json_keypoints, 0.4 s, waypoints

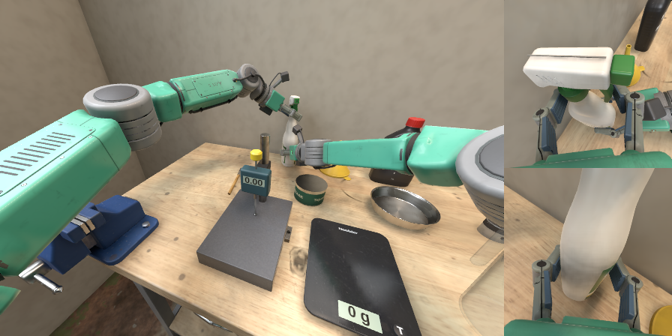R 793 92 957, 80 44 -41, 48 -88 -1, 58. L 795 97 1105, 52 -67 -53, -79 -61 0, 59. Base. Camera 132 31 1262, 81 28 -51, 32 -95 0
{"right": {"points": [697.1, 39.6, 1006.1, 774.6, 126.1, 956.7, 811.6, 57.7, 956.3]}, "left": {"points": [733.1, 178.1, 1168.5, 763.7, 73.3, 1104.9, 826.4, 121.6, 1104.7]}, "base": [0.0, 0.0, 0.000]}

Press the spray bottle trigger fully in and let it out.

{"right": {"points": [696.5, 39.6, 1006.0, 777.6, 119.5, 956.7, 807.7, 64.1, 956.7]}, "left": {"points": [733.0, 177.8, 1168.3, 771.3, 78.8, 1104.6, 818.9, 115.7, 1104.4]}, "base": [-0.1, 0.2, 0.000]}
